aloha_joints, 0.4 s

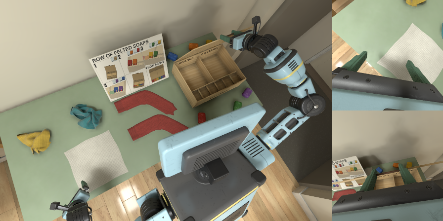R joints 14 123 39 93 98 -54 30, 610 -435 1222, 82 -2 -57, -3 -100 0, 60. L joints 143 123 -92 139 -107 88 -136, 306 545 937, 44 25 -86, 50 -86 0, 110. Torso joints 338. Base. Camera 264 180 1868, 22 -23 -95, -48 -87 10
[2.504, 2.149, -1.602, 2.425, -1.865, 1.535, -2.380, 1.00, 0.241, 2.139, 0.688, 1.617, 1.705, -0.942, 0.521, 0.55, 0.338, 0.000, 0.000, 0.000]

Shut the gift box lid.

[2.504, 2.151, -1.601, 2.426, -1.865, 1.535, -2.381, 1.00, 0.396, 2.013, 0.630, 1.810, 1.672, -1.091, 0.570, 0.52, 0.338, 0.000, 0.000, 0.000]
